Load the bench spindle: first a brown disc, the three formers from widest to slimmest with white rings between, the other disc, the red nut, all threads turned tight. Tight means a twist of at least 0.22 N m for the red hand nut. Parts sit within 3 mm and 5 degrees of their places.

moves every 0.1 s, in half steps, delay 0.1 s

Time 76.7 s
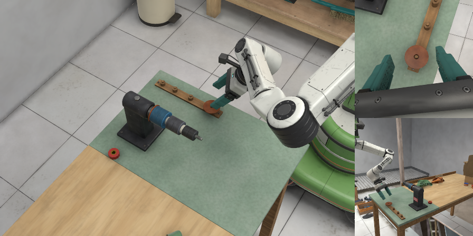C554 R524792487439579508514500599076e563715404

R496510501500500500495
R490528501
R484548502
R480562504
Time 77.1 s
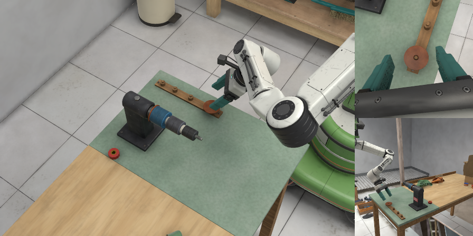C554 R523795487439579508513501599076e563717405

R482556503
R488536501
R494516502
hold
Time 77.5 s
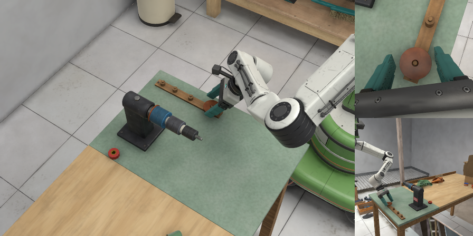C554 R519806487439579508513501599071e564722408

R500500500
R500498500502498499460
R500498500502498499460
R500500500500500500460
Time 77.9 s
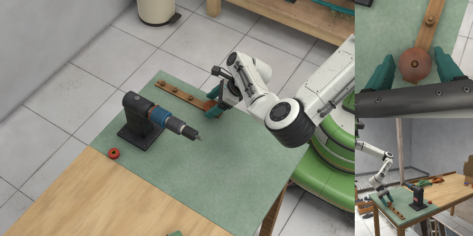C554 R519807488439579508513500599071e564723409

R502500499500500500460
R502500499500500500460
R500500500500500500490
R500498500500500500490
